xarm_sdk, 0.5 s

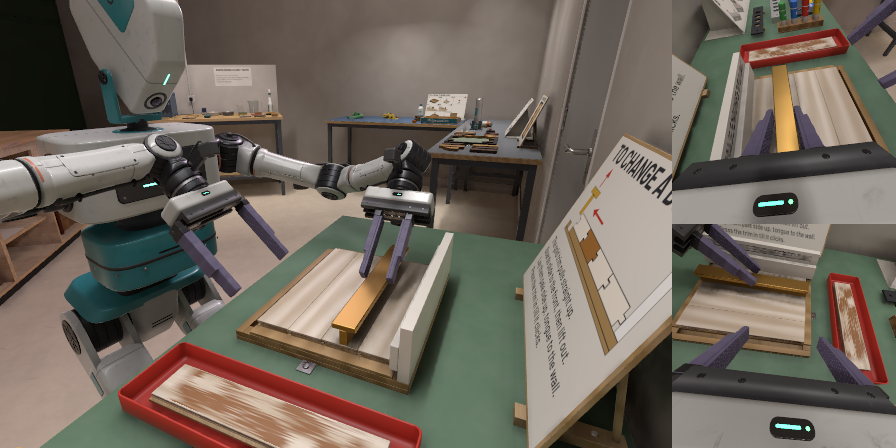R 470 -36 76, 71 16 -69, 21 -98 0, 127. L 627 98 58, 16 -76 -63, -98 -21 0, 37. Base. Camera 911 -398 368, -56 74 -36, 80 60 -1
right.set_servo_cartesian([469.9, -35.5, 76.3, -179.6, -46.7, 11.9])
right.set_gripper_position(846)
left.set_servo_cartesian([626.7, 98.4, 58.1, -179.9, -50.6, -78.2])
left.set_gripper_position(249)
base.move(0.0, 0.0, 0.0)

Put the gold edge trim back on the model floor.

right.set_servo_cartesian([510.5, -149.5, 106.8, -180.1, -47.5, 11.8])
left.set_servo_cartesian([626.5, 98.2, 57.1, -180.2, -50.2, -77.9])
left.set_gripper_position(3)
